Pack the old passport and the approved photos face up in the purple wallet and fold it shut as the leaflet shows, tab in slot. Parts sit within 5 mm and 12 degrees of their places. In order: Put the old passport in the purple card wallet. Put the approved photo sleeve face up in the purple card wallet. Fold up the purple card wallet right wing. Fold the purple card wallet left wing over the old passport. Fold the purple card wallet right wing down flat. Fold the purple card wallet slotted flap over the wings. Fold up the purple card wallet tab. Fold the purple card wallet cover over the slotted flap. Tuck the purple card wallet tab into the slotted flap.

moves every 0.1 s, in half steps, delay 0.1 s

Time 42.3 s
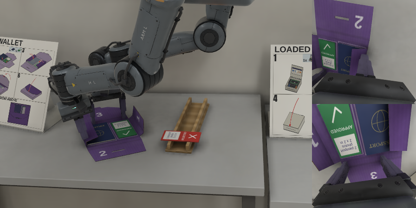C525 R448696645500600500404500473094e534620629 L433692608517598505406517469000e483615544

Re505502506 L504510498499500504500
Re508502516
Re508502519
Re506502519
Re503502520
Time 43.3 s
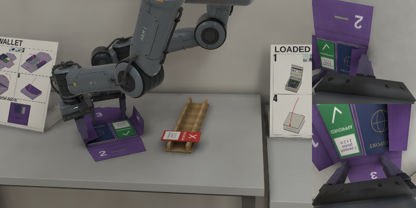C525 R448696645500600500404500473094e535620637 L433692608514599504406514469000e484615542

Re490494530
Re486492532
Re485490534
Re482488537
Re481486538
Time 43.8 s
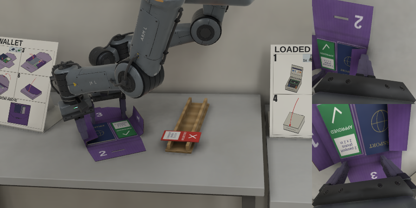C525 R448696645500600500404500473094e532618644 L433692608514599505406514469000e484616542

Re480484540
Re479482542
Re476480542
Re476478542
Re474476541
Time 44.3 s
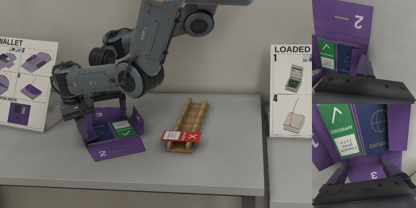C525 R448696645500600500404500473094e526614654 L433692608514599504406514469000e484615542

Re474474541
Re474472538
Re475472534
Re473470530
Re471470528
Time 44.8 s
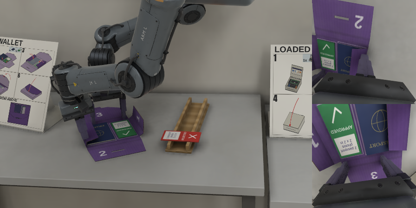C525 R448696645500600500404500474094e519606665 L433692608514599504406514469000e484615542

Re475474524
R505508496
R510498500496498499500
R520484507490496500500
R529470514483496502500
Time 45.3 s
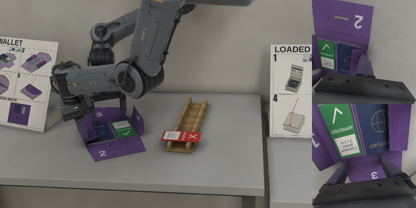C525 R448696645500600500404500473094e515601671 L433692608514599505406514469000e484616542

R540462517474496501500
R547460510470494500500
R545464496474494501500
R505500504500500500500 L505500504
hold
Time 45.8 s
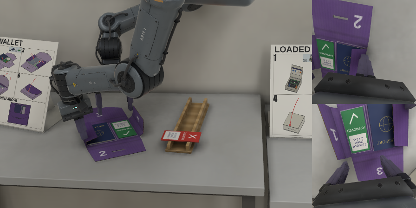C525 R454690647500599486404496471094e522600678 L433692608513599505406514469000e484616542

hold
hold
hold
R502500504
Re506512489
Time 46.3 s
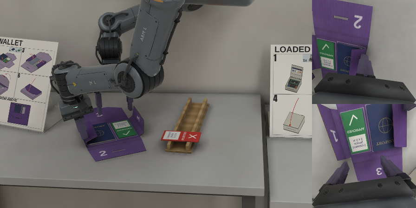C525 R454690647499599486404495471094e523600678 L433692608513599504406514469000e484616543

R502500504e512518484
Re511514486
L500502497
hold
hold
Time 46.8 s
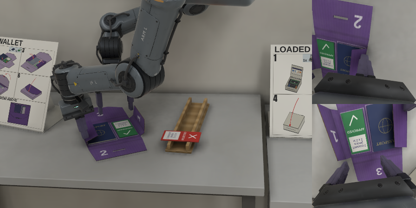C525 R455689647499599486404495471094e524603675 L433692609513599505406514469000e484616543

hold
L500506500
L503508500
L504510501
L507512500
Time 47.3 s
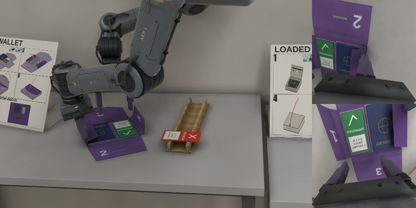C525 R454689647499599486404495471094e524603675 L433692608513599505406514469000e484616543

hold
hold
hold
Re506510489
Re513524472
